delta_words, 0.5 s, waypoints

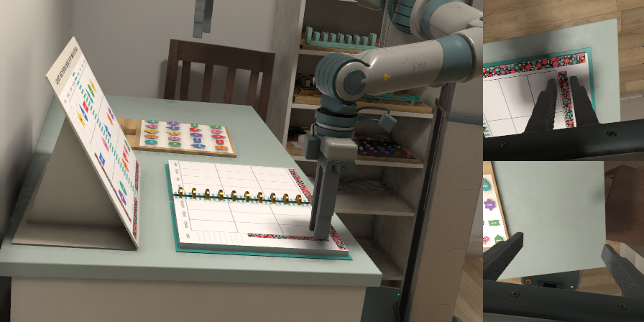R -83 247 2074, 0 100 0, 12 0 99, 128. L 183 444 1160, 0 100 0, 14 0 -99, 23. Base. Camera 478, 3 28 96, 99 -11 0

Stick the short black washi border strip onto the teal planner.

R right 0 tipaway 0 L right 6 away 1 tipaway 0 close 16 B500500500
